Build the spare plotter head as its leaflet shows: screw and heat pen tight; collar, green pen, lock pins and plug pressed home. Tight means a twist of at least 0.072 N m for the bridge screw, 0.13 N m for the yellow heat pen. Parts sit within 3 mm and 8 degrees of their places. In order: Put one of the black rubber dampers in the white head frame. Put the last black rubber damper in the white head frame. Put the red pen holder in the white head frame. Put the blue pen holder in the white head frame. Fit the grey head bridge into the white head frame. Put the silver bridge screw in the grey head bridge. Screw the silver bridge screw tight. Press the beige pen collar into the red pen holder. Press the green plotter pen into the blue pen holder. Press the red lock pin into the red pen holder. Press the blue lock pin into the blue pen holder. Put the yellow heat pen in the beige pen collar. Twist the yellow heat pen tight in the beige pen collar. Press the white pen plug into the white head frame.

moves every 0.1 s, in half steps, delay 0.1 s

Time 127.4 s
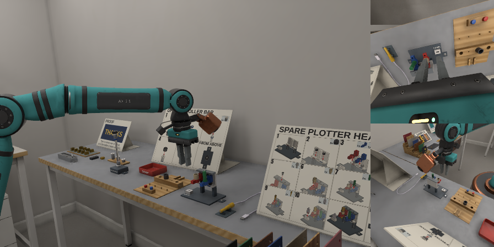C510 R492590538502600501430500571022

R377498565
R379502566
R381508562499500502500
R393526555
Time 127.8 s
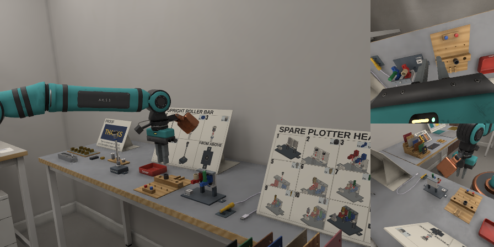C510 R472590550501600500430501571022

R411544546
R436562531
R458568522
R477566511
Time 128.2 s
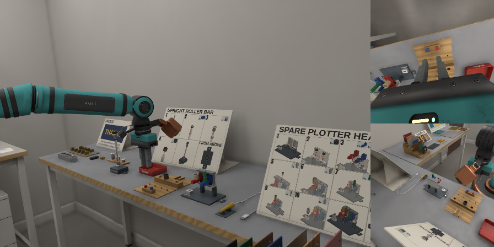C510 R455598559501600499430501571022

R488556506
R494544499
R496532498
R498520499
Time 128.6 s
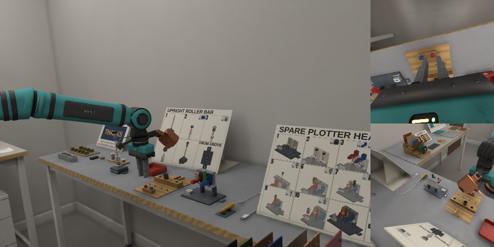C510 R453608560500600500430500571022

R498510499
R500504500
hold
R498500499
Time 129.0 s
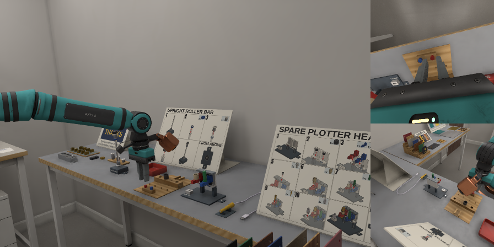C510 R453610560500600500430500571022

hold
hold
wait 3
R501498498
hold
